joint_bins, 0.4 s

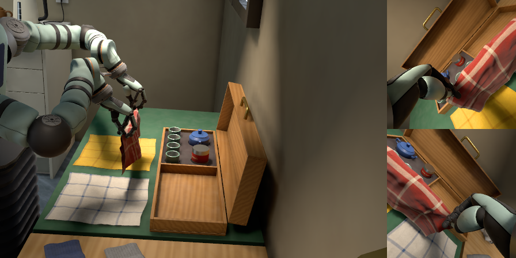R joints 75 32 -60 115 86 -129 132, 468 -19 966, 0 0 -100, 100 -2 0, 0, tips 9 46 99, 17 31 101, 3 56 104. L joints 64 68 -53 128 80 -99 103, 473 184 968, 0 0 -100, -100 3 0, 0, tips 8 -45 102, 17 -32 101, 3 -55 104. Torso joints 238. Base. Camera 630 -1148 1483, 3 92 -40, 100 0 8

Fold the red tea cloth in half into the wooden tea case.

126 130 129 130 127 129 127 0 128 128 128 128 128 128 128 128 128 130 126 127 128 129 125 131 0 128 128 128 128 128 128 128 128 128 128 128 126 128
